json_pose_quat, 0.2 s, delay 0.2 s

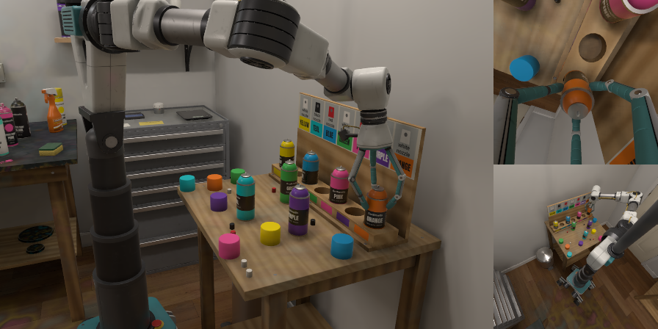R 497 -572 955, 7 -13 -99, 96 -28 10, 48, tips 0 -29 199, 28 16 200, -25 15 199. Base. Camera -274 -1114 1364, 54 78 -33, 82 -57 1
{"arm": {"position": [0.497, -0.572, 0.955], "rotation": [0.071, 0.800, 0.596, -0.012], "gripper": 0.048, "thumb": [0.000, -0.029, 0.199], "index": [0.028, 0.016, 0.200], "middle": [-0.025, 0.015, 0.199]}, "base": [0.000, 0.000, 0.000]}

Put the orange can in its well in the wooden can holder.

{"arm": {"position": [0.496, -0.572, 0.955], "gripper": 0.061, "thumb": [0.000, -0.038, 0.199], "index": [0.034, 0.020, 0.200], "middle": [-0.033, 0.019, 0.199]}}
